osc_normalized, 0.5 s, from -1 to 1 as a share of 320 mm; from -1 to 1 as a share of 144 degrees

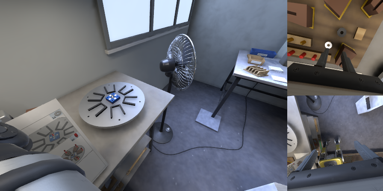R 375 -149 1286, 0 0 -100, 0 -100 0, 110. L 46 564 959, 0 0 -100, 99 -16 0, 37. Base. Head 28 41. Camera 114 40 1351, 67 36 -65, 47 -88 0

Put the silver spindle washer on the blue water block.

[0.000, 0.000, 0.000, 0.000, 0.000, 0.000, -1.00, -0.064, 0.011, -0.087, 0.000, -0.001, 0.000, 0.32, 0.000, 0.000, 0.000, 0.000, 0.000]
